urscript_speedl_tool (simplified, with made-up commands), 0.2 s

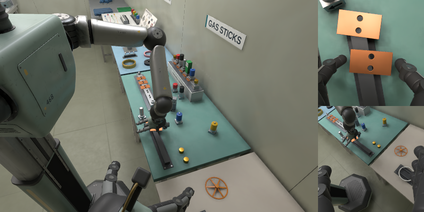R -23 336 152, 28 58 77, 90 13 -42, 126, tips 0 -75 145, 23 74 147, 0 74 147, -23 74 147. L -18 765 672, -6 91 41, 100 3 7, 78, tips 0 48 145, 23 -102 129, 0 -47 147, -23 -102 129. Base. Camera 798, 0 67 75, 100 0 0

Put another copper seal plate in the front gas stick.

right: speedl(in_tool([0.000, 0.000, 0.000, 0.00, 0.00, 0.00]), a=5)
right: rq_move(0)
right: set_thumb([0.000, 0.000, 0.000])
right: set_index([0.000, 0.000, 0.000])
right: set_middle([0.000, 0.000, 0.000])
right: set_ring([0.000, 0.000, 0.000])
left: speedl(in_tool([0.000, 0.000, 0.000, 0.00, 0.00, 0.00]), a=5)
left: rq_move(120)
left: set_thumb([0.000, -0.033, 0.000])
left: set_index([0.000, 0.000, 0.000])
left: set_middle([0.000, 0.029, 0.000])
left: set_ring([0.000, 0.000, 0.000])
set_base([0.000, 0.000, 0.00])
